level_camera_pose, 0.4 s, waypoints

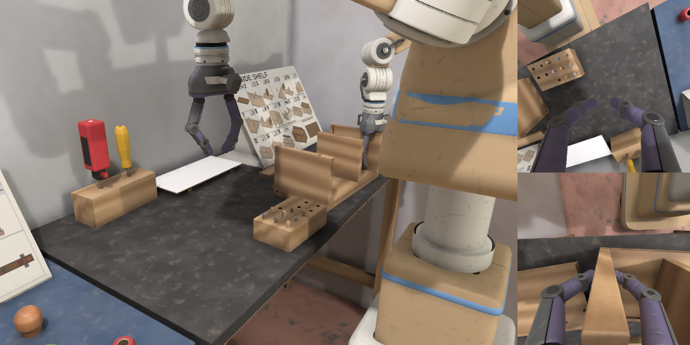R 320 388 1116, -1 100 1, -62 1 -78, 20, tips 0 -19 145, 0 18 146. L -77 219 711, 2 100 -1, -82 1 -57, 19, tips 0 18 146, 0 -18 146. Base. Camera 430, 0 36 93, 100 0 0
R580597529499600501438501422020t500500500i500500500 L481555428502600499418501443019t500500500i500500500 B500500500

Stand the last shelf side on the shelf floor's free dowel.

R580600529500600500437500422034t500493500i500507500 L481555428502600498418501443020 B499501500
